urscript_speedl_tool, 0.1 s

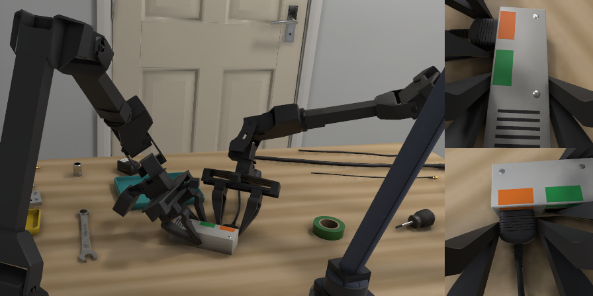R 58 518 886, -16 78 -60, -96 0 27, 36. L 0 519 860, 61 77 -18, -28 -1 -96, 41. Camera 535, 3 37 93, 100 -8 0

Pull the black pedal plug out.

speedl(in_tool([0.000, 0.000, 0.000, 0.00, 0.00, 0.00]), a=5) # right
rq_move(175) # right
speedl(in_tool([0.000, 0.000, 0.000, 0.00, 0.00, 0.00]), a=5) # left
rq_move(134) # left
